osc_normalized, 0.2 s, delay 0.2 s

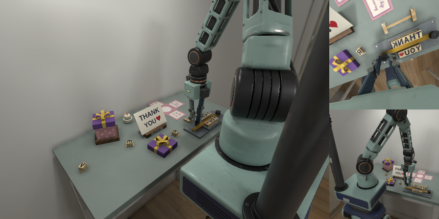R 325 -184 886, -1 1 -100, -15 -99 -1, 24. Base. Camera -98 383 1358, 63 -58 -51, -69 -73 -3

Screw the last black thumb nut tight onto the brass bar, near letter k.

[-0.002, 0.001, -0.005, 0.000, 0.000, 0.000, 1.00, 0.000, 0.000, 0.000]
